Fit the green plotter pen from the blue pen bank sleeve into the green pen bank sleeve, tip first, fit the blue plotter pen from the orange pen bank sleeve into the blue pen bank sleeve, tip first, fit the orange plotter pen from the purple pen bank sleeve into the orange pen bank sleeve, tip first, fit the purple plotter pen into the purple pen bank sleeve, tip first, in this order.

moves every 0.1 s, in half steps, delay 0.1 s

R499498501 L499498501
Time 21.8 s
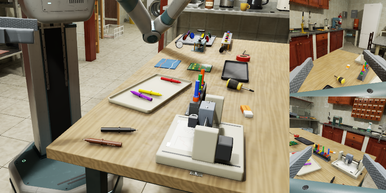C522 R449525390595507529530498405128e348560435 L573513546525507404405481474128e511569649

R504500504499500501500
R515502511496498504500
R535506524492496509500
R560512538488492516500
R585518553481490524500
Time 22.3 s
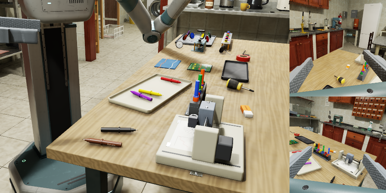C522 R451526391595509530530497405128e349560435 L573513546525507404405481474128e511569649

R606522564476486529497
R618524572473484532500
R623526576475482534480e595458464
R624526578473482535500e608456468
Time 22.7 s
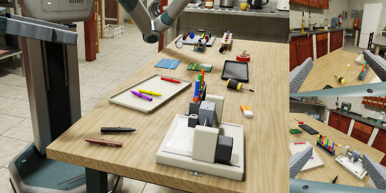C522 R467529400590526535538492408125e357555430 L573513546525507404405481474128e511569649

R625526576473480535479
R623524576473480535500
R622524574475478534480
R621524575475478534500
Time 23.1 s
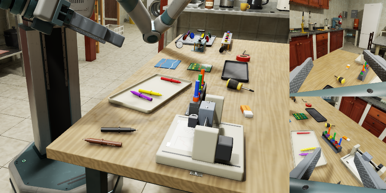C522 R487534412579548539550488414084e375548425 L574513546525507404405481474128e511569649

R621524575475478534480
R621524575476478532500
R620522574476476532489e658420522
R618522572478476534500e663414538
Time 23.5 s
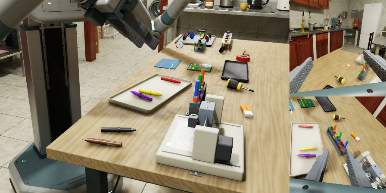C522 R507538423563566541562488423043e397536423 L574513546525507404406481474128e511569649

R618520572478474534500e668404553
R615520572479474532500e669396567
R614520571479476532500
R599524563483478528500
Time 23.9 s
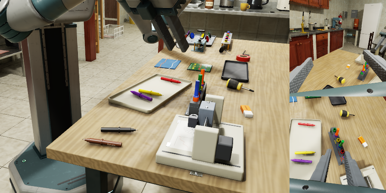C522 R527542434543581540575493434032e423522430 L574513546525507404406481474128e511569649

R580532551484482523500
R555548534489488515500
R531566520492494509500
R513580509
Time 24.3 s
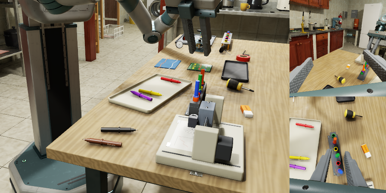C522 R542547443526589537582499443032e445507444 L574513546525507404406480474128e511569649

R503584503
R499580501500500500500
R499568501
R499550501
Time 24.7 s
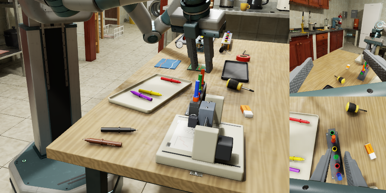C522 R544562444524590536583500444032e448512448 L574513546525507404405481474128e511569649

R496534502
hold
hold
R497500500
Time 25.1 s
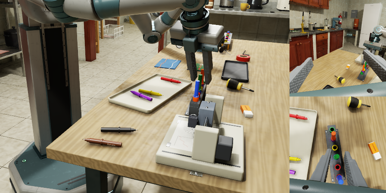C522 R544567444524590537583500444032e448514449 L574513546525507404405481474128e511569649

hold
hold
hold
hold
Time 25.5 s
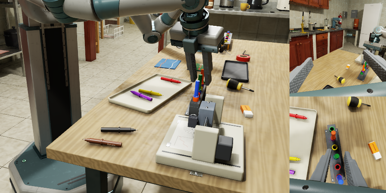C522 R544568444524590536583500444032e448514449 L574513546525507404405481474128e511569649

hold
R493496502
R492494503
hold
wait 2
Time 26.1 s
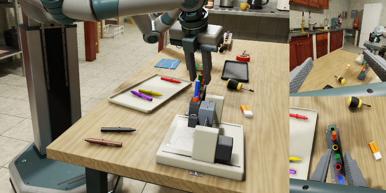C522 R543567444524590536583500444032e447515448 L574513546525507404405481474128e511569649

hold
R496498502500500500468
hold
hold
hold
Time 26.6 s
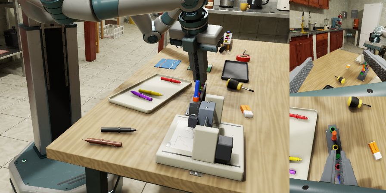C522 R543567444524590536583500444010e447515448 L574513546525507404405481474128e511569649

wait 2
R496486502
R496470502
R496438502
R496412502
R496388502
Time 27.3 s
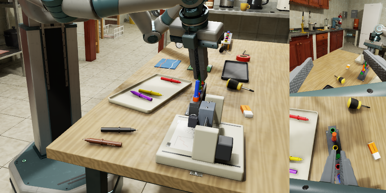C522 R543564444524590537583501444010e447513448 L574513546525507404405480474128e511569649

R497380506
R501384520
R508400539e519448518
R516432566e520478526
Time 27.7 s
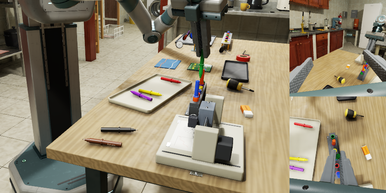C522 R544547445524590536583500444010e448503447 L574513546525507404405481474128e511569649

R521466587
R523506591
R522534582
R516556560
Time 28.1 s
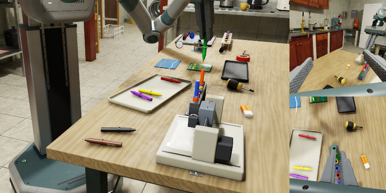C522 R547539456524590536583500444010e451502450 L574513546525507404405481474128e511569649

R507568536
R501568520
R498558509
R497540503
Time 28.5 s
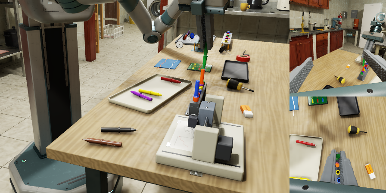C522 R550549464524590536583500444010e452509453 L574513546525507404405480474128e511569649

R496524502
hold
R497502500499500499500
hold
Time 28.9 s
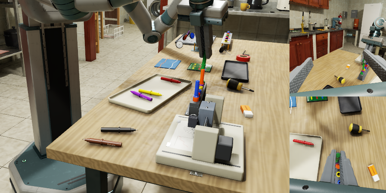C522 R550554464524590536583500444010e451513453 L574513546525507404405481474128e511569649

R497498500
hold
hold
R497498500501504499500
R497496500501512499500
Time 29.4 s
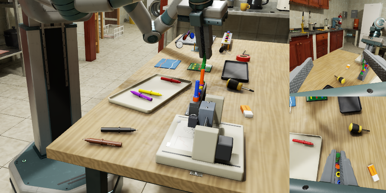C522 R550555464525590536583500444010e451513452 L574513546525507404405481474128e511569649

R499496499503524497500
R500494497504536496500
R500494497507550495500e469550480
R501494496508560494500
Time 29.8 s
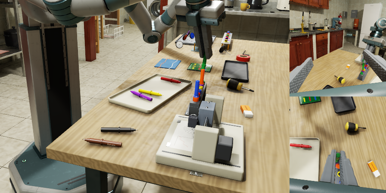C522 R550554464530589533575499434010e448516450 L574513546525507403405481474128e511569649

R503494497507568493500
R501494496505570491500
R499496499505570491500
R497498497505570491500
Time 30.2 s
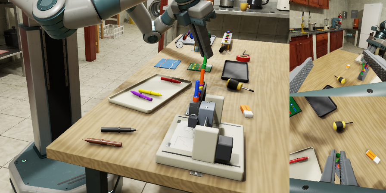C522 R551554463544587522546499411010e442525447 L574513546525507403405481474128e511569649

R497498500504570490500e483546506
R497500500504570490500
R496500502501566490500
R494500500500558492500
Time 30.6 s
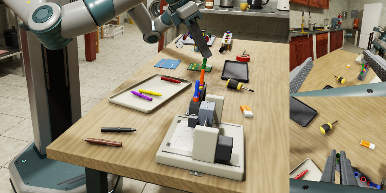C522 R551554463554584505509500400010e438532447 L574513546525507403405481474128e511569649

R496500502500544494500
R497500500501530496500
R497500500500516497500
R497498500
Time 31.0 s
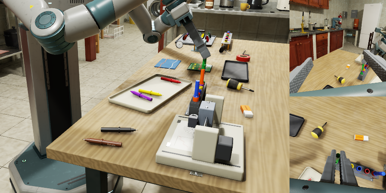C522 R550555463556582491484500401010e439536449 L574513546525507404405480474128e511569649

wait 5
R499498501
hold
hold
R497506500
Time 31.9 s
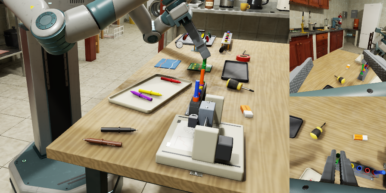C522 R551555463556582491483500401010e439537449 L574513546525507404405481474128e511569649

R499514499
R499522499
R499526499
R497526500
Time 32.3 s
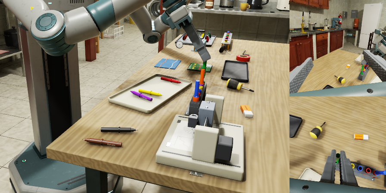C522 R551557463556582491484500401010e438537450 L574513546525507404405481474128e511569649

R497522500
R497514500
R497510500
hold
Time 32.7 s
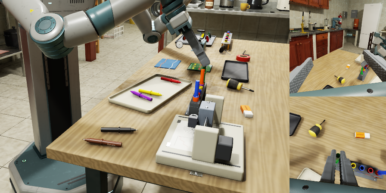C522 R551560463557582491484500401010e437540450 L574513546525507404405481474128e511569649

R497504500500502503500
hold
hold
hold
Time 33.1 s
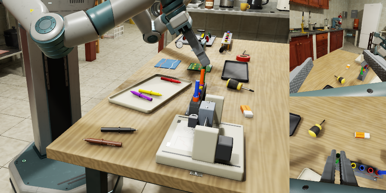C522 R551560463556582490483500401010e438540450 L574513546525507404405481474128e511569649

hold
R497500500
R497498500
R496498502
R494498500
R494500500
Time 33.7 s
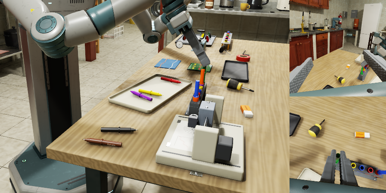C522 R551561463555583490483500402010e438539450 L574513546525507404405480474128e511569649

R496500502
R496502502
hold
hold
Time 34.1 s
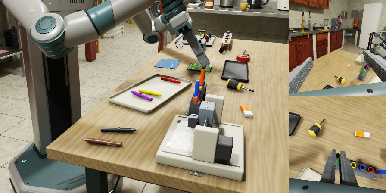C522 R551561463556582490483500402010e438539450 L574513546525507404405481474128e511569649

R497500500
R497500500
R497508500
R497516500
R497526500
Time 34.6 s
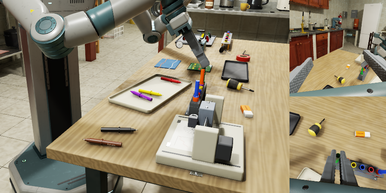C522 R551562463556582490483500402010e437540450 L574513546525507404405481474128e511569649

R497530500
R496526502
R497520500
hold
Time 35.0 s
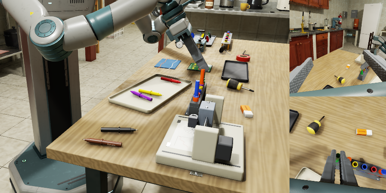C522 R551566463556583490483500402010e436542451 L574513546525507404405481474128e511569649

hold
hold
hold
R497502500500500500510
